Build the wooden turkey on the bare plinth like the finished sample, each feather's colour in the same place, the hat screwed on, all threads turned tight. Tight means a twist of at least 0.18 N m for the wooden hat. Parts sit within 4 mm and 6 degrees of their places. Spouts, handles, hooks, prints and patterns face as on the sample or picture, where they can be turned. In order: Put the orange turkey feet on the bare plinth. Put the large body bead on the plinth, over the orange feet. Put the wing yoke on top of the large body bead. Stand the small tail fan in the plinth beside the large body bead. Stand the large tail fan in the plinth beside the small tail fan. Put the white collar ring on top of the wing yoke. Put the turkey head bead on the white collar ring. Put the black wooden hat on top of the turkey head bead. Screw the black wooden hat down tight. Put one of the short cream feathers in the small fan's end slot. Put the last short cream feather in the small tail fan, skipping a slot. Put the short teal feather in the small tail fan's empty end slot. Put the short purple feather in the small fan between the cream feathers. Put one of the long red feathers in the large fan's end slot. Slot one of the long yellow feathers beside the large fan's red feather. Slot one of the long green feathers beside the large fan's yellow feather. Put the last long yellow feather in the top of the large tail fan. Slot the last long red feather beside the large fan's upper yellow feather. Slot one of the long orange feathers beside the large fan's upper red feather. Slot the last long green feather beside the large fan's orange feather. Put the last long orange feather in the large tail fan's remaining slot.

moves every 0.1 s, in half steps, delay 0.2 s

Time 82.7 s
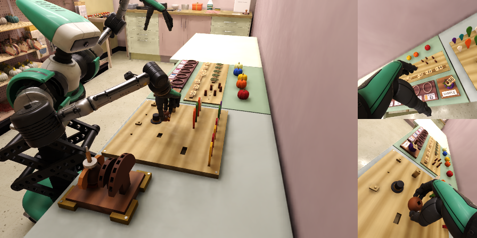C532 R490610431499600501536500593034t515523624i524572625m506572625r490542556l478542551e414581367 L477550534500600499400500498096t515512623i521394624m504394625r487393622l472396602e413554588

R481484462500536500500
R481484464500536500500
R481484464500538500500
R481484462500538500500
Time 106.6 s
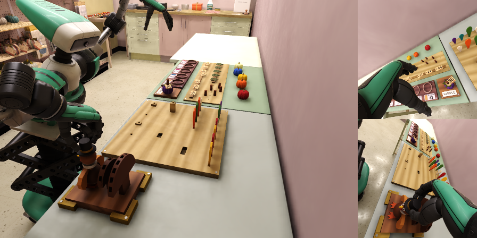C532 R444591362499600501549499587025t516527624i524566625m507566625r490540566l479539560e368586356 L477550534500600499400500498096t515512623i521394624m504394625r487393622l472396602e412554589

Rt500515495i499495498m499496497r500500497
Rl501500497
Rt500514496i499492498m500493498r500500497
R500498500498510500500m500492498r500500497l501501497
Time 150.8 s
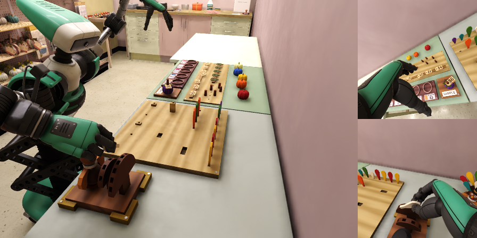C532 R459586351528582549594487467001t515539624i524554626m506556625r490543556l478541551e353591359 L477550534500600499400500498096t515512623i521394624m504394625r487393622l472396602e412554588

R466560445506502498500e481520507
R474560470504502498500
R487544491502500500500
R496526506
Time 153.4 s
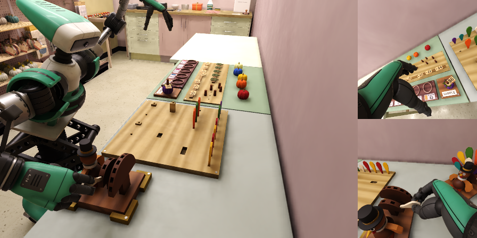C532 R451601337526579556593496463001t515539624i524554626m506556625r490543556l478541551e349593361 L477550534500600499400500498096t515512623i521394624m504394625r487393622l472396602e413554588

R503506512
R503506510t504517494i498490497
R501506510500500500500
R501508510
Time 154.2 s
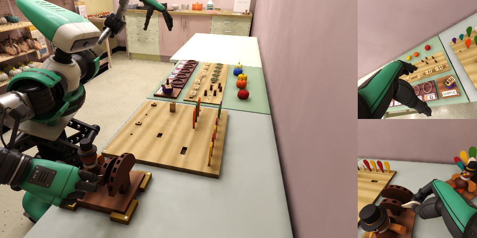C532 R452603340526580555593496462001t515539624i524554626m506556625r490543556l478541551e348593361 L477550534500600499400500498096t515512623i521394624m504394625r487393622l472396602e413554588

hold
hold
R500502504
hold
R502500506496500502500
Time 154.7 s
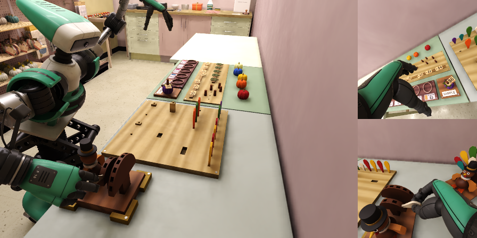C532 R452603340526580555593496462001t515539624i524554626m506556625r490543556l478541551e348593361 L477550534500600499400500498096t515512623i521394624m504394625r487393622l472396602e413554588

R504496506492500505500
R502496506489502507500
R502496504492502505500t503513496i498492497m500495498
R502496502494500504500t501504499i499497499m500498499
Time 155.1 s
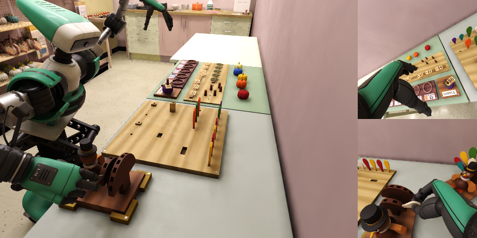C532 R452603341525582552593496462001t515539624i524554626m506556625r490543556l478541551e348593361 L477550534500600499400500498096t515512623i521394624m504394625r487393622l472396602e413554588

Rt500499500i500501500m500501500
Rt500499500i500502500m500501500
Rt500499500i500502500m500502500
R498498500t500498500i500502500m500502500
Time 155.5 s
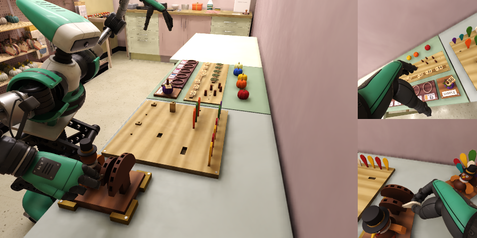C532 R452602341522585548593497462003t515538625i524554626m506557625r490543556l478541551e348592361 L477550534500600499400500498096t515512623i521394624m504394625r487393622l472396602e413554588

R498498498t500495500i500507500m500506500r500499501l500499501
R497492490m500504500r500499502l501498503
R495486484m500502500r500498506l501498505
R498472480496500502500r500499504
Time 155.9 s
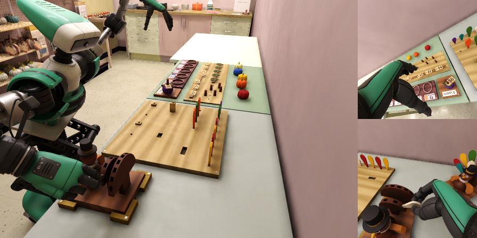C532 R452602341522585548593497462009t514535625i524558626m506560625r490543556l478541551e348592361 L477550534500600499400500498096t515512623i521394624m504394625r487393622l472396602e413554588

R503460486490500501500i500501499m500501500
R519446516482498503500t501499500m500501500r500498503l500500502
R534440547473498506500r500498503
R552454572467498505500r500499503l500500502
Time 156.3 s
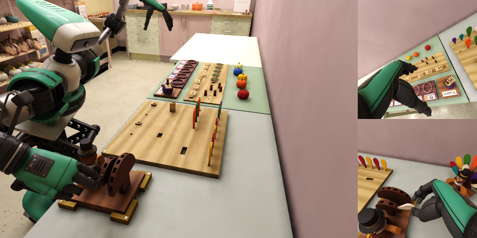C532 R452597337522586545593496462016t514532625i524563626m506562625r490541561l479539556e351590360 L477550534500600499400500498096t515512623i521394624m504394625r487393622l472396602e413554588

R561476585467496505500r500500502
R567490590469496506500l501500502
R571496592469496506500r500501501
R573498592472496504500r500501501
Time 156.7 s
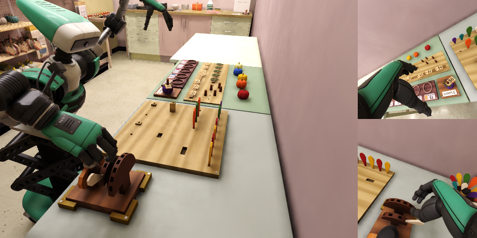C532 R462588350517595526594492466017t515531625i524563625m506563625r490539564l478539558e359587358 L477550534500600499400500498096t515512623i521394624m504394625r487393622l472396602e413554588

R573500592474498504500
R573500590474498504500
R573500588476498504500e631522513
R575498586478498502500
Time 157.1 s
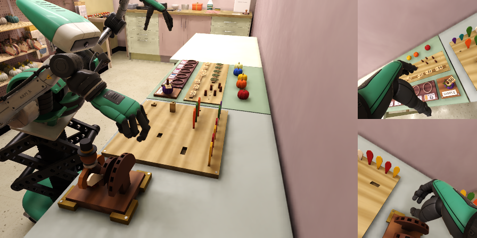C532 R477588369513599506595489470017t515531625i524563625m506563625r490540566l479539559e378588356 L477550534500600499400500498096t515512623i521394624m504394625r487393622l472396602e413554588

R576496584478496502500
R576500584480496502500
R577502584482498503500
R580502583484498503500
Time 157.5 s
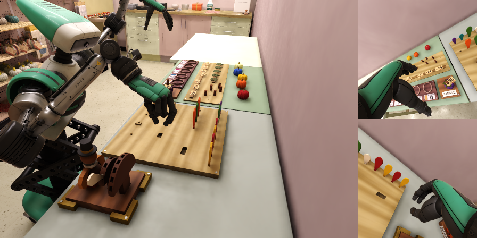C532 R493588387510599489596487474017t515531625i524563625m506563625r490540566l479539559e406592361 L477550534500600499400500498096t515512623i521394624m504394625r487393622l472396602e413554588

R578504580484498503500
R576516578486498501500e569486566
R576530574486498501500
R575540570488498501500
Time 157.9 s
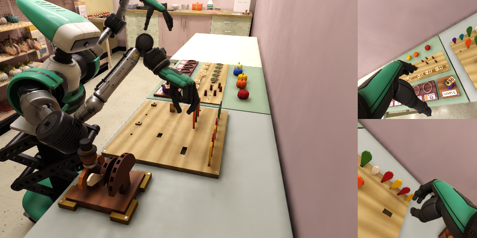C532 R510589404508597477597487477017t515531625i524563625m506563625r490540566l479539559e427591375 L477550534500600499400500498096t515512623i521394624m504394625r487393622l472396602e413554588

R575548570490498499500
R575552568490498499500
R573552564492498499500
R562548555494500500500
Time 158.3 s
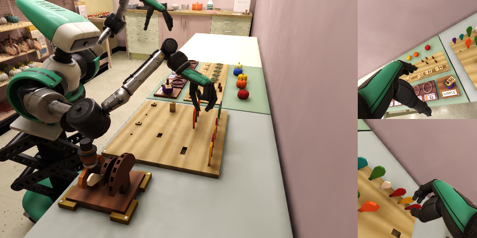C532 R526596419507595469597486479017t515531625i524563625m506563625r490540566l479539559e439590391 L477550534500600499400500498096t515512623i521394624m504394625r487393622l472396602e412554588

R549542544496500500500
R530534524
R511524507
R502512500
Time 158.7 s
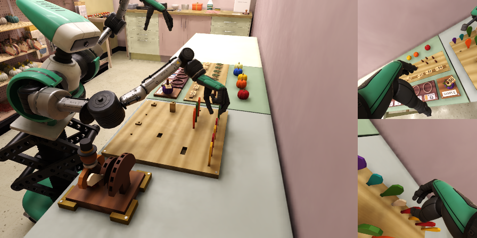C532 R539607431506593464597486480017t515531625i524563625m506563625r490540566l479539559e447591406 L477550534500600499400500498096t515512623i521394624m504394625r487393622l472396602e412554588

R500504498
hold
hold
R498514500
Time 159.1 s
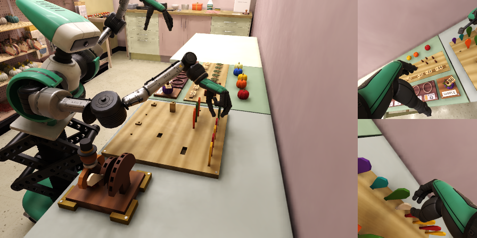C532 R541610432506593464597486481017t515531625i524563625m506563625r490540566l479539559e447592408 L477550534500600499400500498096t515512623i521394624m504394625r487393622l472396602e412554588

R498528500
R500534498
R500528498t500504500i500498500m500497500e499508492
R500518500t500506500i500496500m500495500
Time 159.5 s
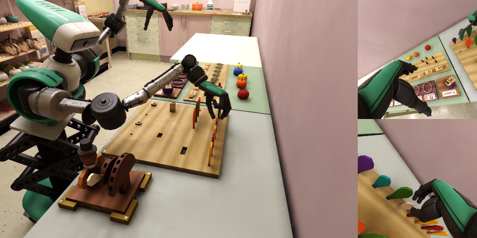C532 R540613432506593464597486481017t515531625i524563625m506563625r490540566l479539559e447594407 L477550534500600499400500498096t515512623i521394624m504394625r487393622l472396602e412554589

R498506500t500506500i500496500m500495500
Rt500506500i500495500m500495500
Rt500506500i500495500m500495500
R500500500t500506500i500495500m500495500
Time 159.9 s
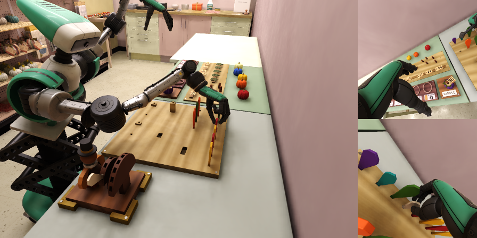C532 R541617432506593464597486481008t515536625i524560625m506559625r490540566l479539559e447595406 L477550534500600499400500498096t515512623i521394624m504394625r487393622l472396602e413554588

Rt500504499i499499500m500499499
R500498500t501510496i499497498m500497497r500500499l500500499
R500494500t501516493i498494497m499494496r500500497l500500497
R500480500t502519493i498492497m499491496
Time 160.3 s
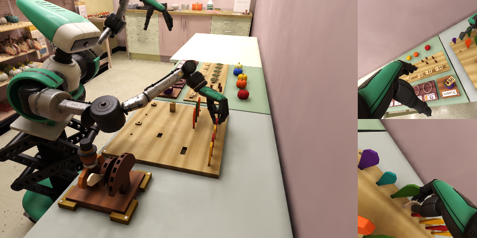C532 R540617432506593464597486481003t515538626i524557626m506556626r490540566l479539559e447595406 L477550534500600499400500498096t515512623i521394624m504394625r487393622l472396602e413554588

R498466498t502517493r500500497
R487450491498500502500r500500497l501501498
R472438480494500502500l501501498
R453430466492500501500r500500497l501501498
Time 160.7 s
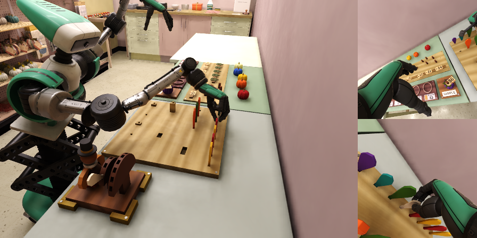C532 R541614432506593464597486481001t515540624i523557625m506556625r490540563l479539557e447593406 L477550534500600499400500498096t515512623i521394624m504394625r487393622l472396602e413554588

R437432455490500503500r500501497l500500498
R428446444490500505500e469480437
R421462435488500505500r500501498l500500498
R417474431488500505500
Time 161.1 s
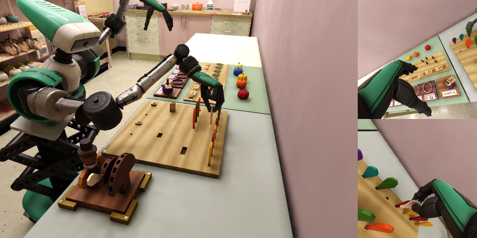C532 R532600425505591459597486482001t515540624i523557625m506556625r490540559l479540554e444589399 L477550534500600499400500498096t515512623i521394624m504394625r487393622l472396602e413554588

R413482429490500505500
R414486427490502505500i499492497r499501498l500501499
R414486427488502505500
R413486429488500505500
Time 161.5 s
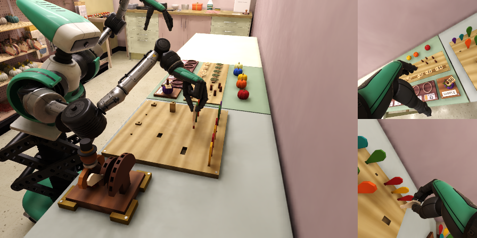C532 R514593411504587451598487484001t515540624i523557625m506556625r490541558l479540552e435588384 L477550534500600499400500498096t515512623i521394624m504394625r487393622l472396602e413554588

R411486429488500505500e427496440
R412486427488502505500e420494443
R414486427490502505500
R411488431489500507500
